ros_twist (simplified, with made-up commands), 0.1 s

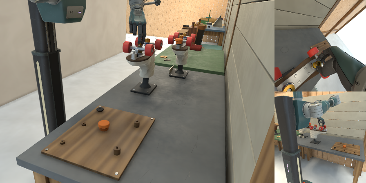R 480 -2 1035, 1 1 -100, 46 -89 0, 16, tips 14 31 124, 24 61 125, 6 62 125, -10 43 56, -22 42 51. Base. Camera 814 -921 1199, -32 86 -40, 93 36 5

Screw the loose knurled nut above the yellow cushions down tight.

twist: {linear: {x: 0.002, y: 0.005, z: -0.001}, angular: {x: 0.05, y: -0.03, z: -1.72}}
gripper: {position: 0.000}
thumb: {thumb_x: 0.000, thumb_y: 0.000, thumb_z: 0.000}
index: {index_x: 0.000, index_y: 0.000, index_z: 0.000}
middle: {middle_x: 0.000, middle_y: 0.000, middle_z: 0.000}
ring: {ring_x: 0.000, ring_y: 0.000, ring_z: 0.000}
little: {little_x: 0.000, little_y: 0.000, little_z: 0.000}
cmd_vel: {linear: {x: 0.000, y: 0.000}, angular: {z: 0.00}}
